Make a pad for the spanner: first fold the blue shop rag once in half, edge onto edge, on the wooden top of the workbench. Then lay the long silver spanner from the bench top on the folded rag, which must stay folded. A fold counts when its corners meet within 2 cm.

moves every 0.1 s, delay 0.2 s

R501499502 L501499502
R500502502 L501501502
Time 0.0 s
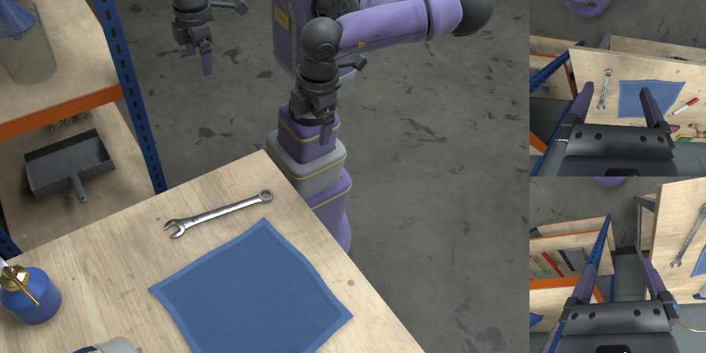C551 R466639436500600500552500414068e451600490 L521641390500600500552500414068e576586403

R500508502e499513497 L501507501e499514495
R500515502e498524496 L500515501e499526493
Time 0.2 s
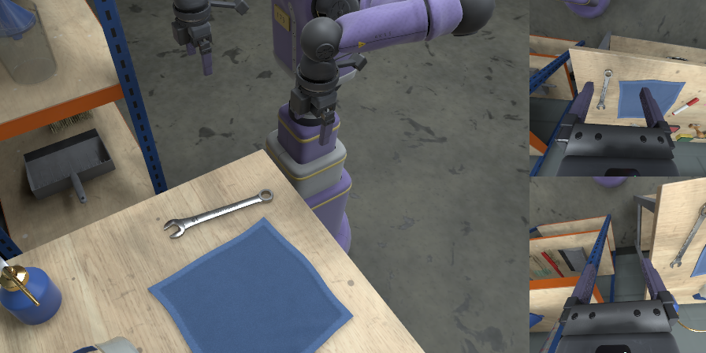C551 R466639436500600500552500414068e451600490 L521641391500600500552500414068e576586403

R501521501e497529496 L500521501e499529494
R500525501e497530496 L501525502e499529494
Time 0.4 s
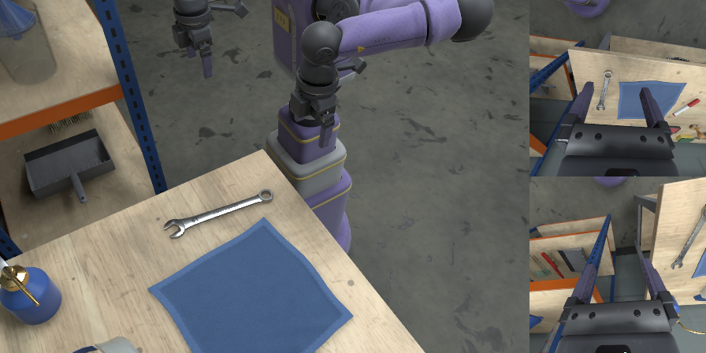C551 R466642436500600500552500414068e450602489 L521644390500600500552500414068e576588402

R501523502e497526497 L501522502e499525495
R501518502e498522497 L501517502e498521497
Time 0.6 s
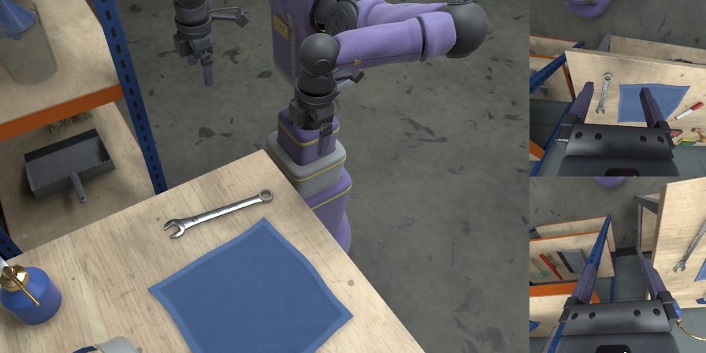C551 R466647436500600500552500414068e450608489 L521649390500600500552500414068e576595401

R500515502e499520497 L501515502e498520498
R500516502e498521497 L501517502e498521498
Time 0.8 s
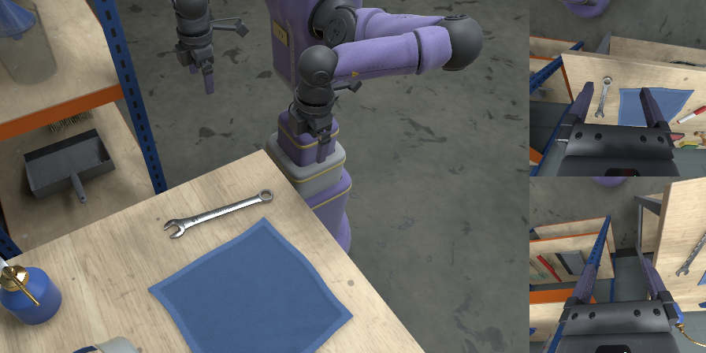C551 R466652436500600500552500414068e449614488 L521654390500600500552500414068e576600400

R501518502e498522497 L501518501e498522498
R501519501e498524497 L501519501e498523498
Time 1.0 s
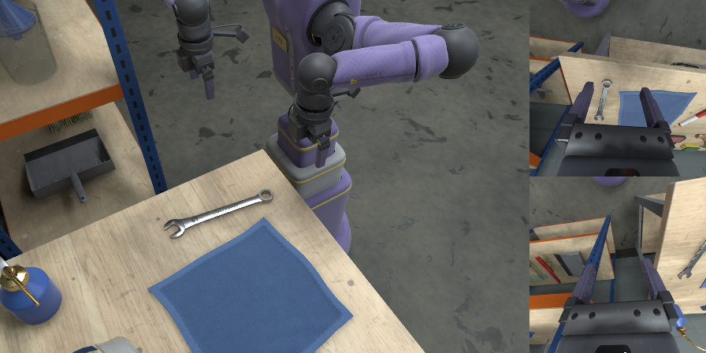C551 R465656436500600500552500414068e448619488 L521658391500600500552500414068e576605400

R501520501e498525496 L501520502e498524498
R501521502e497525497 L501520502e498524498
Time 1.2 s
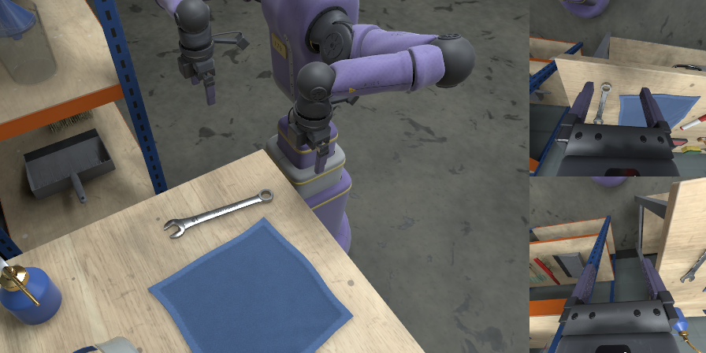C551 R466660436500600500552500414068e448623488 L521662390500600500552500414068e576609400

R501518502e498524497 L502518501e498523498
R500511502e499520496 L502512501e499520499
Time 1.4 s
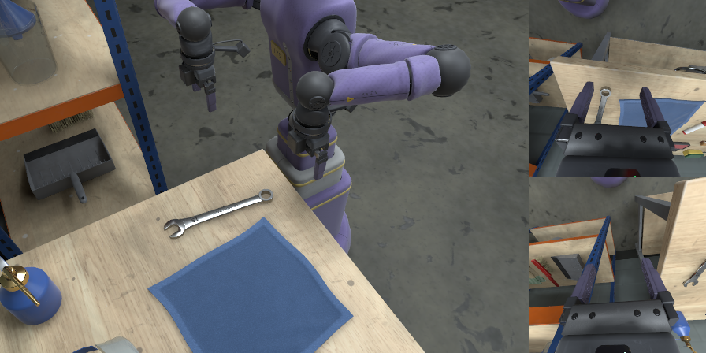C551 R466665436500600500552500414068e447629487 L521667391500600500552500414068e576614400

R501504502e500511497 Le498512499
hold
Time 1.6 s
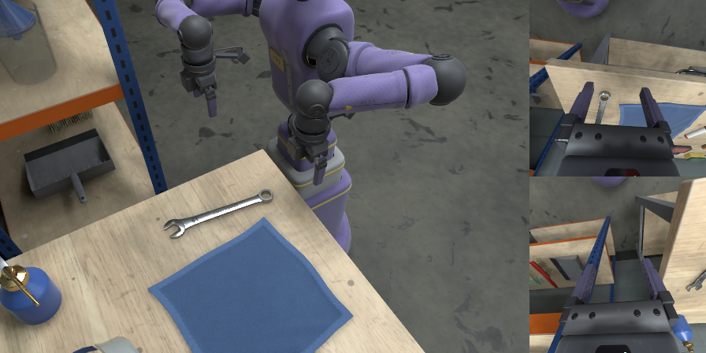C551 R466668436500600500552500414068e446634487 L521671390500600500552500414068e576619400

hold
L501500502
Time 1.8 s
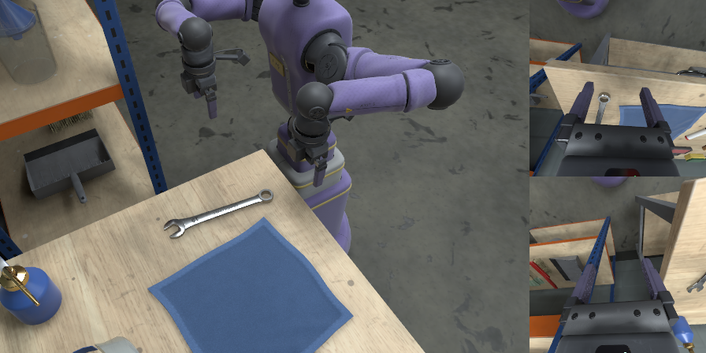C551 R466669436500600500552500414068e446637486 L521671390500600500552500414068e577622401

hold
L499500501500500500468
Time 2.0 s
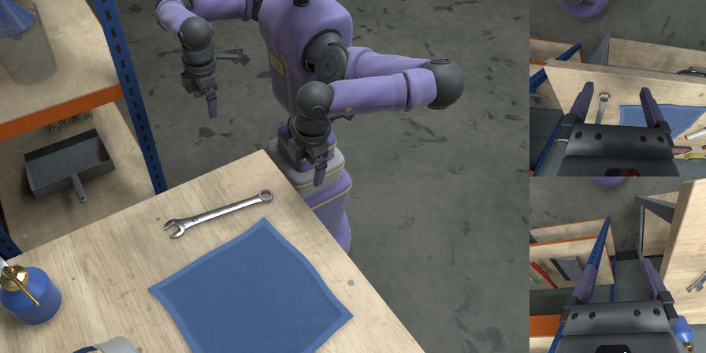C551 R466669436500600500552500414068e446637486 L521671390500600500552500414068e577622401

L491501499499501501500
L480502495498502503500
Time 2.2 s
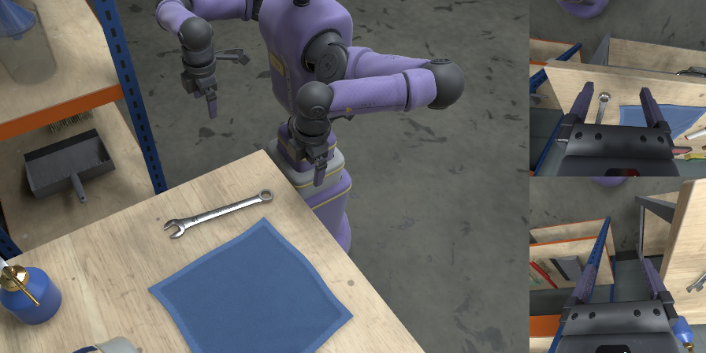C551 R466669436500600500552500414068e446637486 L521671390500600500552500414068e577622401

L468503491498503505500
L460504488497503506500e468496483
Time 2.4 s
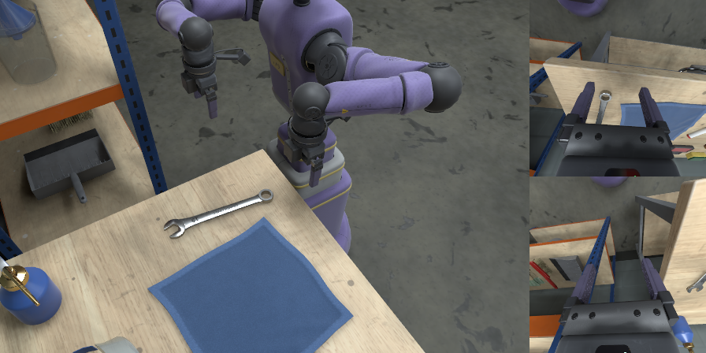C551 R466669436500600500552500414068e446637486 L518671390499600499551500414058e575622399

L454505486497503507500e462480491
L448505486496505507500
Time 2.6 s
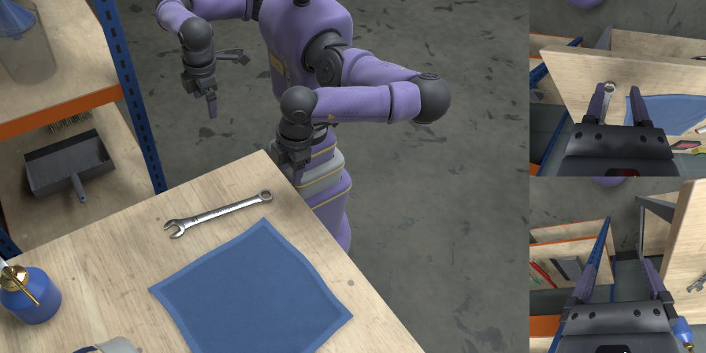C551 R466669436500600500552500414068e446637486 L510672387495600498549501413036e570625395

L446507485495506508500
L448509484495505508500
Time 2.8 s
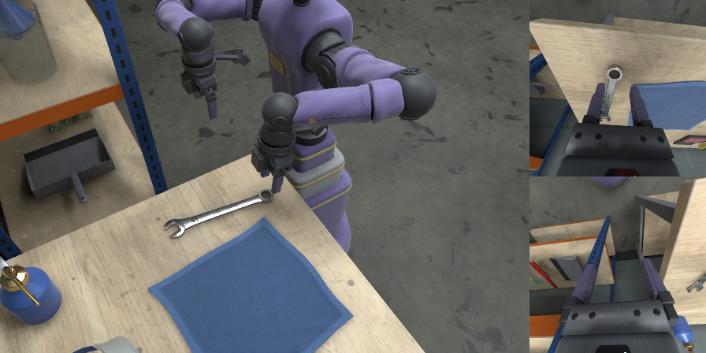C551 R466669436500600500552500414068e446637486 L500674383491599496547501412036e562620393

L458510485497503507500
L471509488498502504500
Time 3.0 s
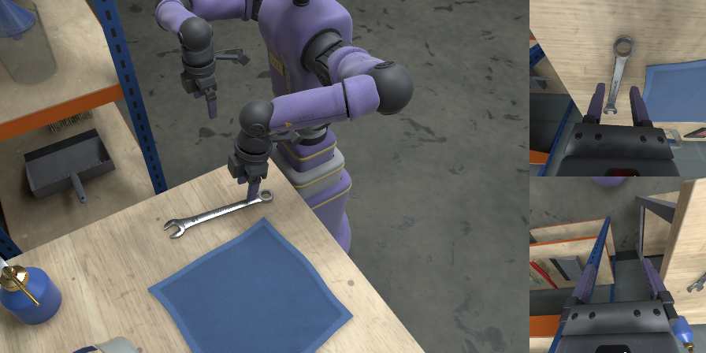C551 R465669436500600500552500414068e446637486 L488676380486599493543500410036e552617392

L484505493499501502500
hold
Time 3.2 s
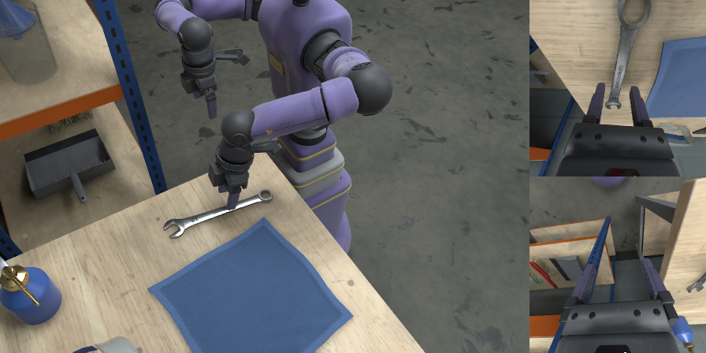C551 R465669436500600500552500414068e446637486 L479678376482598492541500409036e543616391

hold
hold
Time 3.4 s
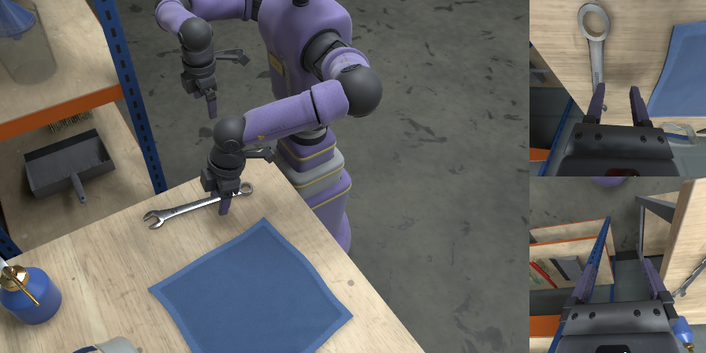C551 R466669436500600500552500414068e446637486 L477679375482598492541500409036e539617391

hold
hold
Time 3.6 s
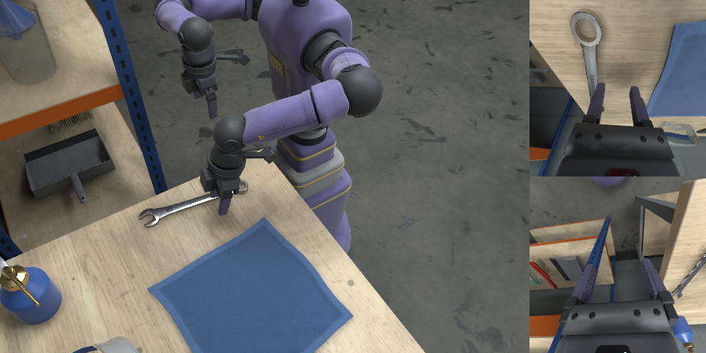C551 R466669436500600500552500414068e446637486 L477679375481598492541500409036e539617391

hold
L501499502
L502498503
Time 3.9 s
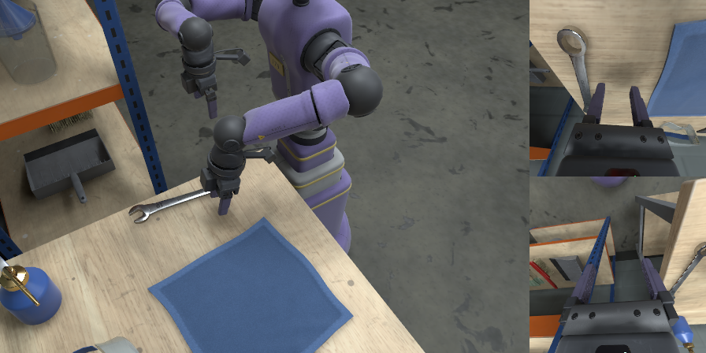C551 R466669436500600500552500414068e446637486 L477679375481598492541500409036e539617391

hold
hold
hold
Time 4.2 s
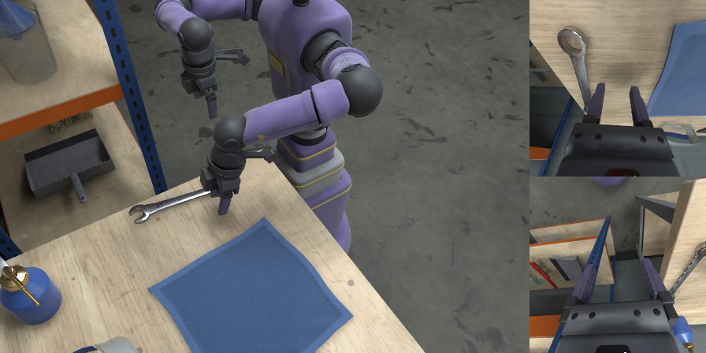C551 R466669436500600500552500414068e446637486 L477679375481598491541500409036e539617391

L506499494501500498514
L512499484502500496500
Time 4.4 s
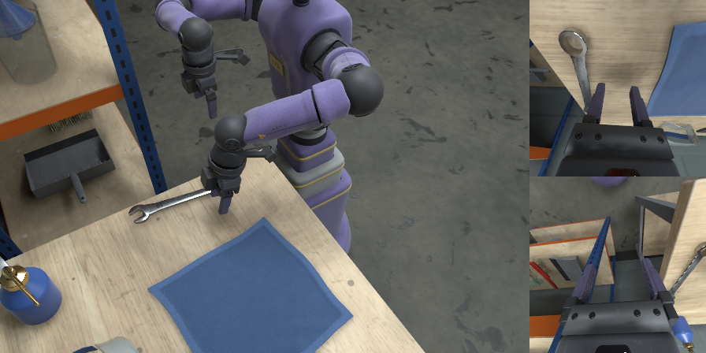C551 R466669436500600500552500414068e446637486 L477679375481598491541500409036e540617391

L519498474502500494500
L524498468503500492500
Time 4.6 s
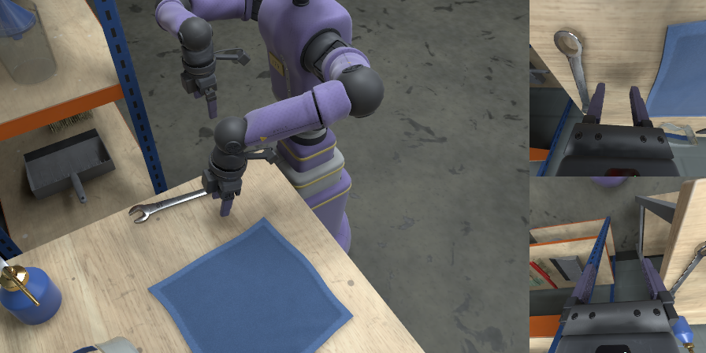C551 R466669436500600500552500414068e446637486 L478679373483598493541500409036e540617390

L525502466503500491500
L523506468503500491500
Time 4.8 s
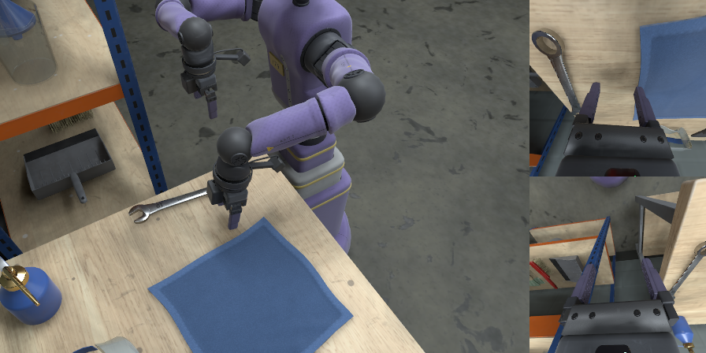C551 R466669436500600500552500414068e446637486 L483678366488599495541500409050e541619389

L519508475502500493500
L513508484501500496500
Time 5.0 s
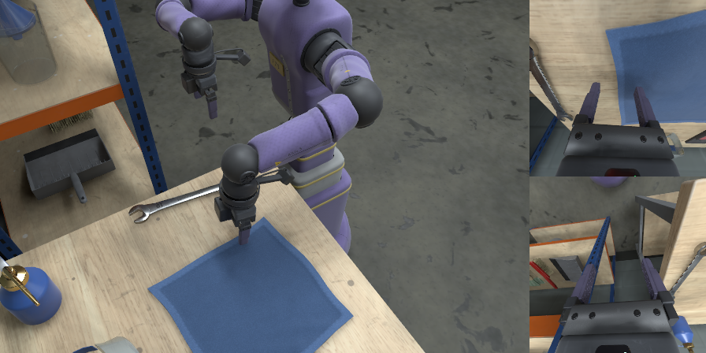C551 R466669436500600500552500414068e446637486 L488679358494600498541500409050e540621388

L507504493500500498500
hold
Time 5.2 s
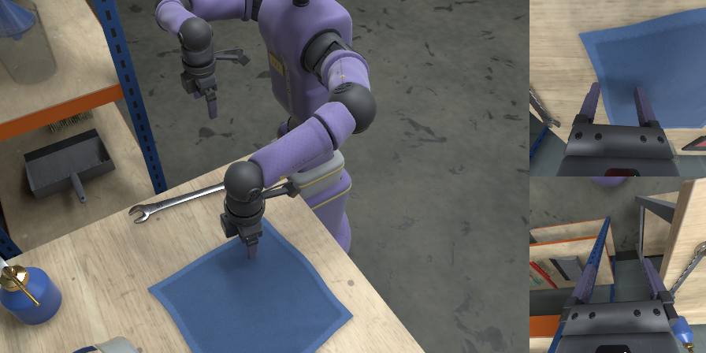C551 R466669436500600500552500414068e446637486 L492681353499600500541501409050e537624387

hold
hold
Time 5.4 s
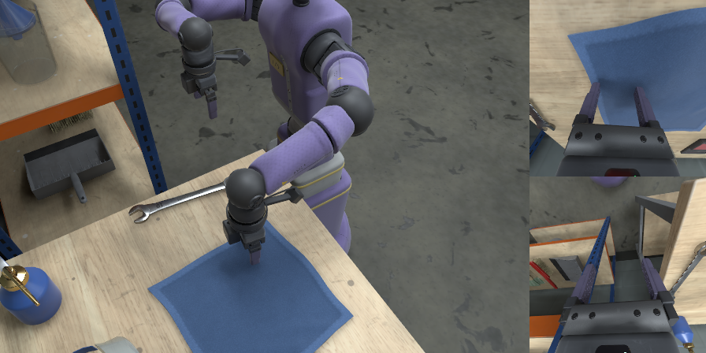C551 R466669436500600500552500414068e446637486 L493682352500600500540500409050e537625387

hold
L501500502
L501501503
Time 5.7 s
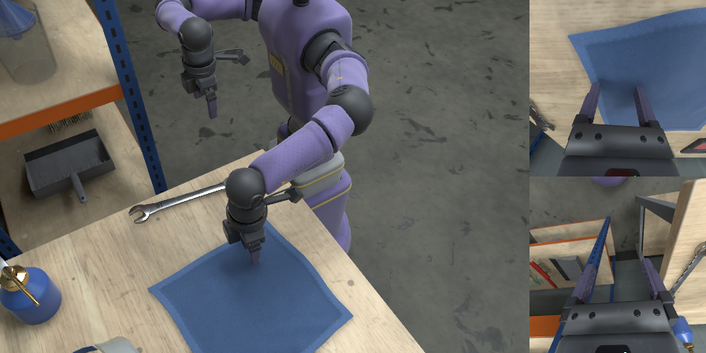C551 R466669436500600500552500414068e446637486 L493682352500600500540500409050e536625387

L501503503
L501504502
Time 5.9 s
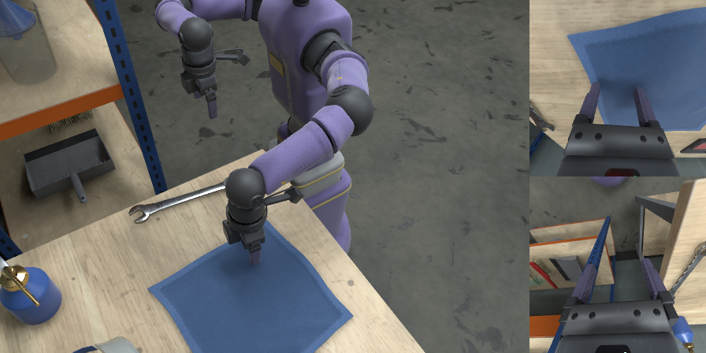C551 R466669436500600500552500414068e446637486 L493683352500600500540500409050e536625387

L501505502
L501504503
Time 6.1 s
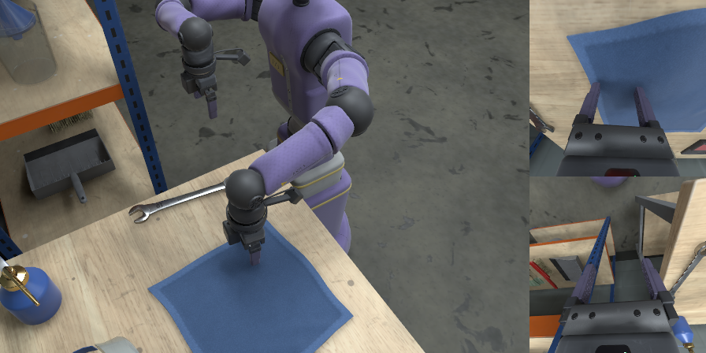C551 R466669436500600500552500414068e446637486 L493684352500600500541500409050e536625387

L501504503
L501504502
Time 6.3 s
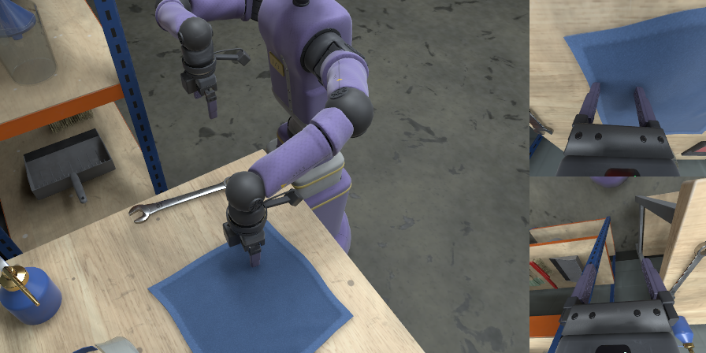C551 R466669436500600500552500414068e446637486 L492685352500600500541500409050e536626387

L501504502
L501499502
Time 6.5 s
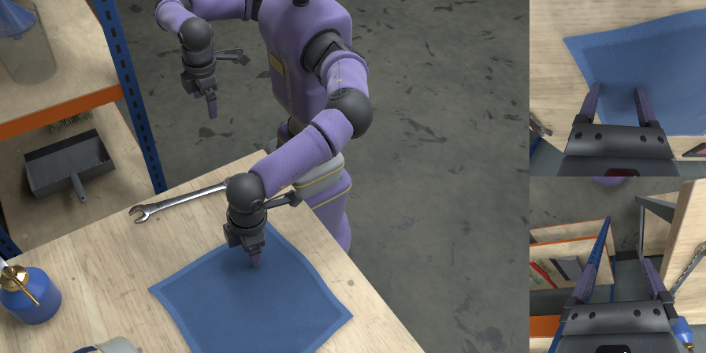C551 R466669436500600500552500414068e446637486 L493686352500600500541500409050e536626387

hold
hold
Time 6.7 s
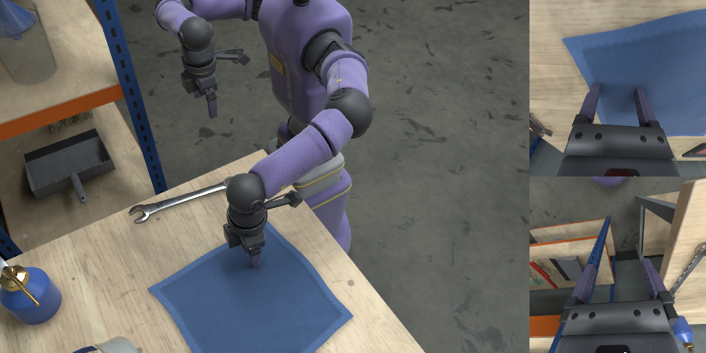C551 R466669436500600500552500414068e446637486 L493686352500600500541500409050e536626387

hold
hold
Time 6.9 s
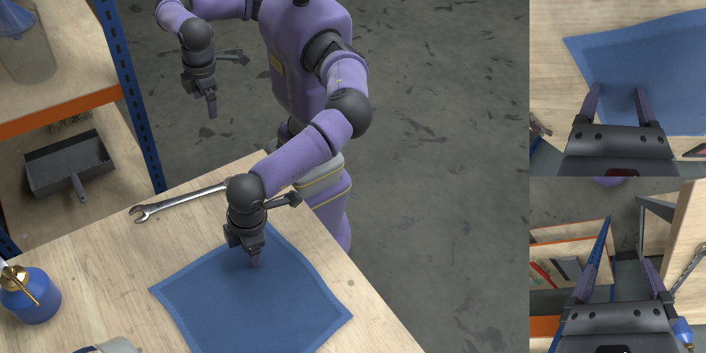C551 R466669436500600500552500414068e446637486 L493686352500600500541500409050e536626387

hold
L501500506
L502501511
L503501517500501500500
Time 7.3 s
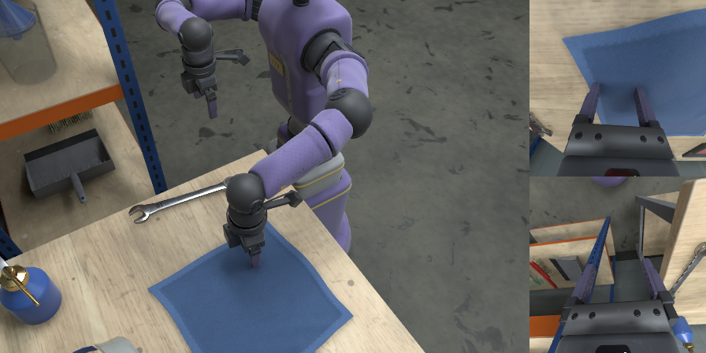C551 R466669436500600500552500414068e446637486 L493686352500600500541500409050e536626387

L503500523500503499500
L503500528500503499500
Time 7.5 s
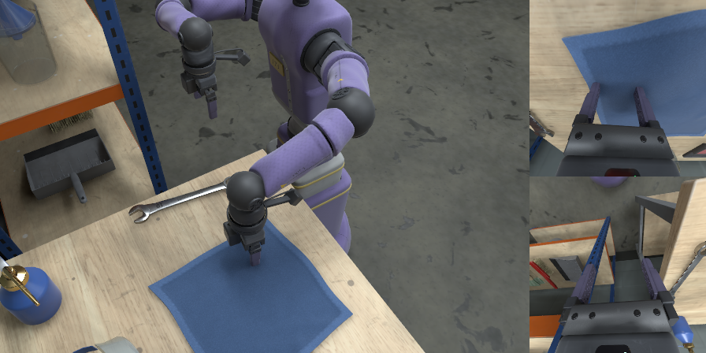C551 R466669436500600500552500414068e446637486 L493686353500600500541500409050e538625387

L504501532500503500500
L504501534500504500500
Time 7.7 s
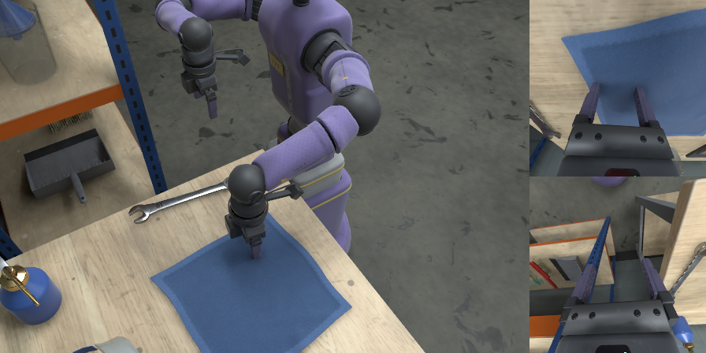C551 R466669436500600500552500414068e446637486 L493686356500600500539500408050e540624387

L504500533501504500500
L504501530501503499500
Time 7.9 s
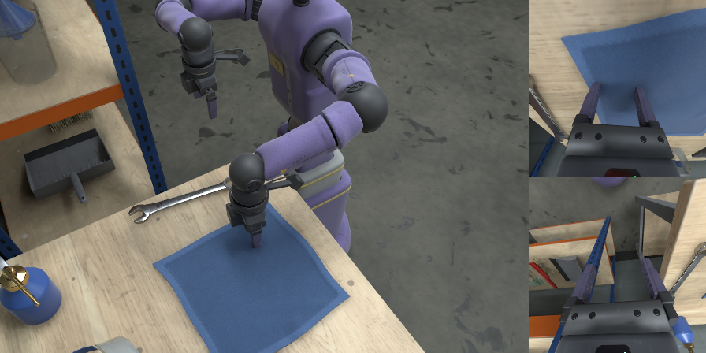C551 R466669436500600500552500414068e446637486 L493686364500600499537499407050e543623388

L504501526500503499500
L503501519
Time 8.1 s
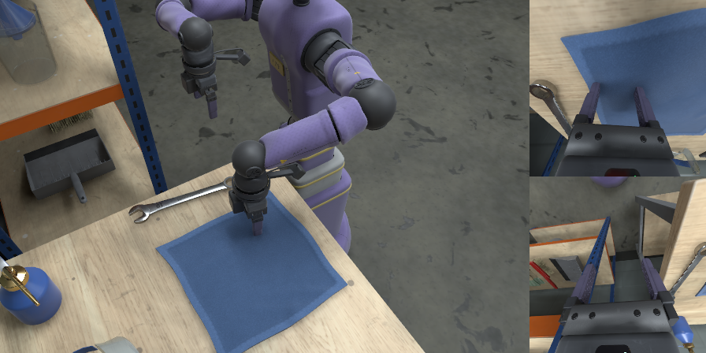C551 R466669436500600500552500414068e446637486 L494686371500600499534499406050e546622388

L502500513501501500500
L502494508501501500500
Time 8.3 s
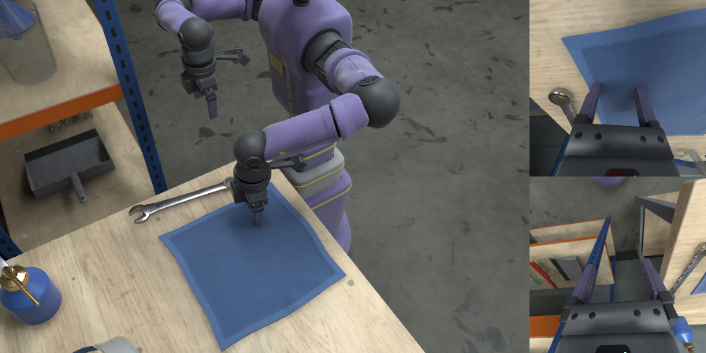C551 R466669436500600500552500414068e446637486 L494686375500600499532499405050e547621389

L501485504
L501475502
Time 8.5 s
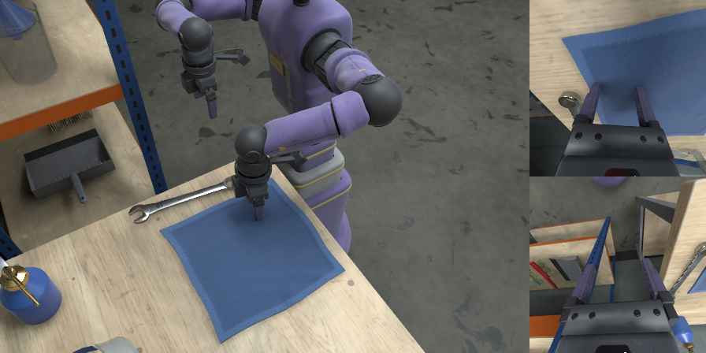C551 R466669436500600500552500414068e446637486 L495686379500600500531500405050e548621389

L501470502
L501480502
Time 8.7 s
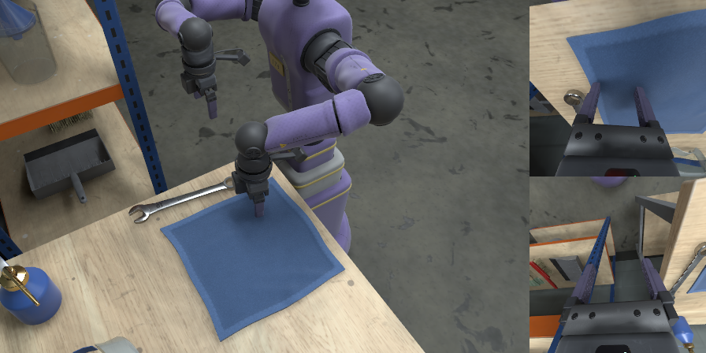C551 R466669436500600500552500414068e446637486 L495683379500600500530500405050e548620389

hold
hold
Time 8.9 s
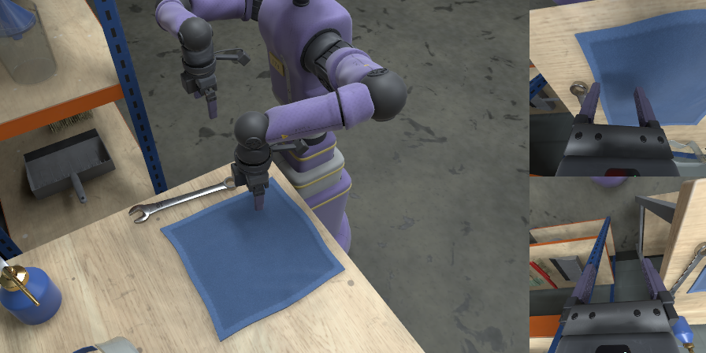C551 R466669436500600500552500414068e446637486 L495677379500600500530500405050e549618390

hold
R505499497498505499460e502497498 L504499498500503500477
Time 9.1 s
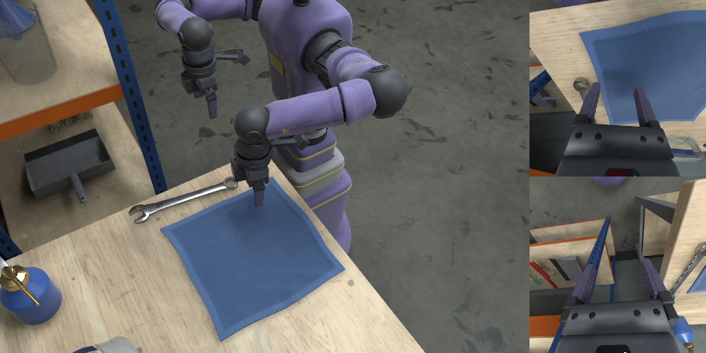C551 R466669436500600500552500414068e446637486 L495675379500600500530500405050e550618391

R510500491496510498460e504493495 L508498495500508500500
R515500485495515496460e505495493 L513498491500512500500
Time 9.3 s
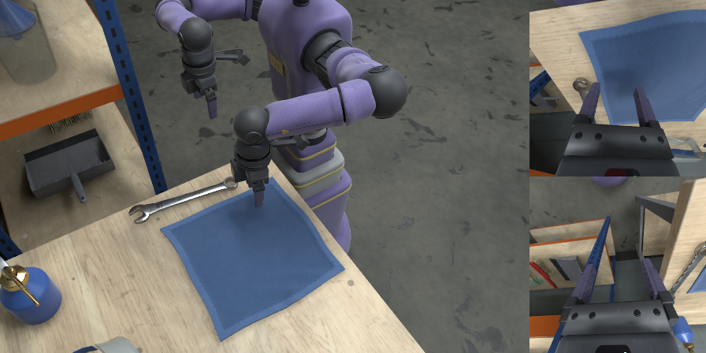C551 R466669436500600500552500414068e446637486 L495675379500600500530500405050e550618391

R519500480493520494465 L517498488500516500500
R522500477493523493500 L520498486499519500500
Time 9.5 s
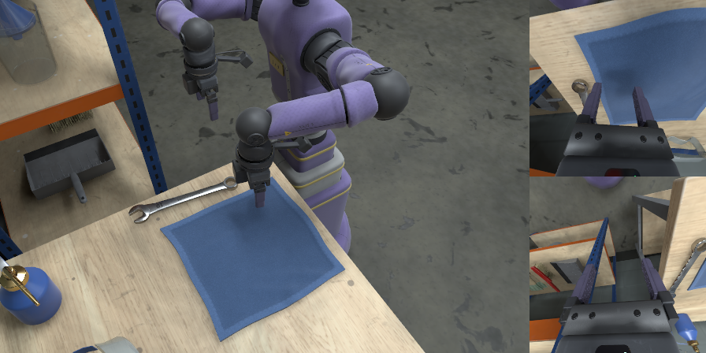C551 R468669434501600497545497411062e447635486 L496675378500600500525500403039e551619390

R523499476493524492500 L521498484499520500500
R523499476493524491500 L522498483500521499500
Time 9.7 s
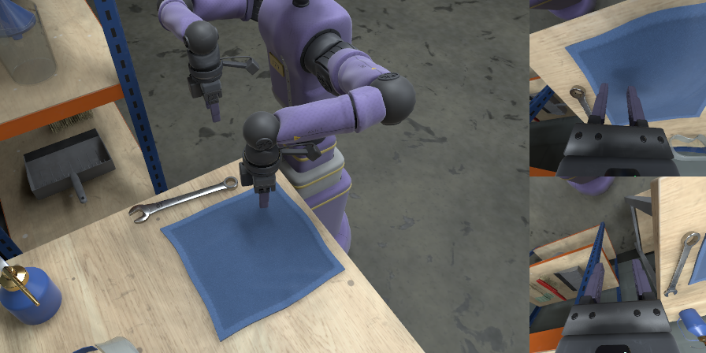C551 R472669429505600492531491405034e448634483 L500675375500600500513501401027e554622390

R522500476493524490500 L522498483500522499500
R523500475493524489500 L522497483499522500500
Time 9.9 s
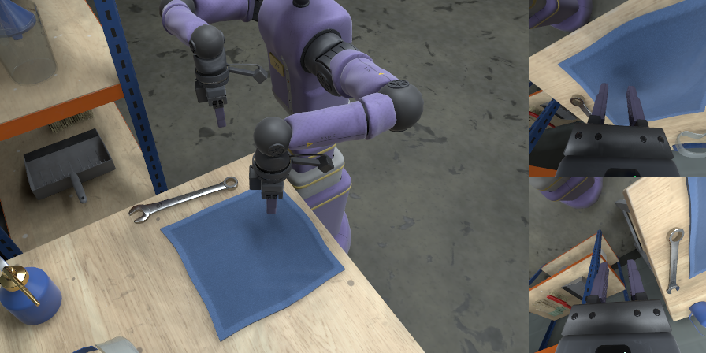C551 R477669423509599486513485402027e450635480 L504674371500600500498500400027e558625389

R523499475494523488500 L522497484499521500500
R523499476495523487500 L523498484499521499500
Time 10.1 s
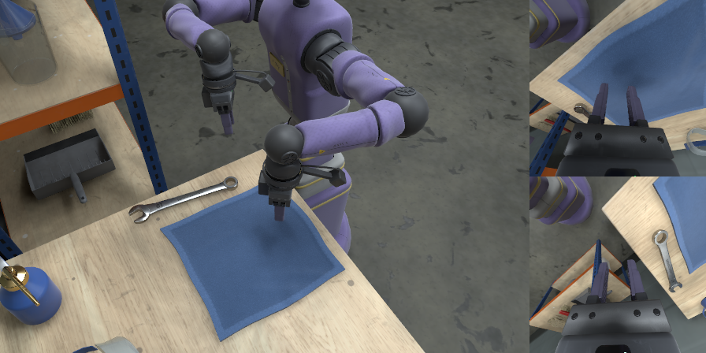C551 R482669418513597480494480402027e452635477 L509674367500600501481501402027e561628389

R523500476495523487500 L523499483499522499500
R523501476495523486500 L523499483500522500500
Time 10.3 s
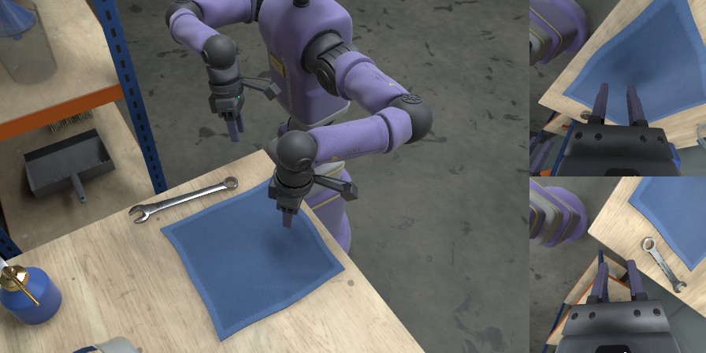C551 R487669412517595473475478406027e454636474 L513674363500600500465500406027e564632389

R522503476496522486500 L523501484500521500500
R522506476497521485500 L522504485499521499500
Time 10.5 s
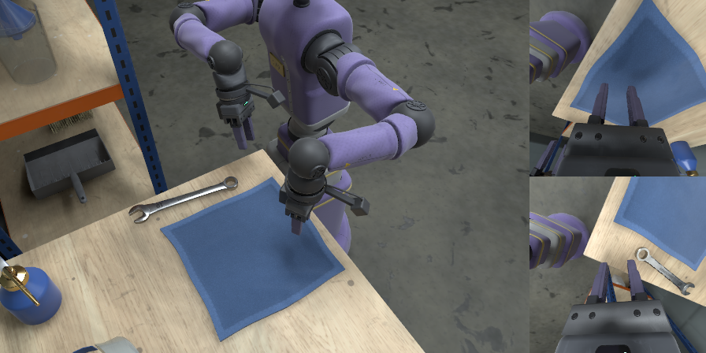C551 R492669406521592467457478413027e457637471 L518674359500600500450500413027e565636389

R521510478497521484500 L521507485499521499500
R517515482497520484500 L518511488499519500500
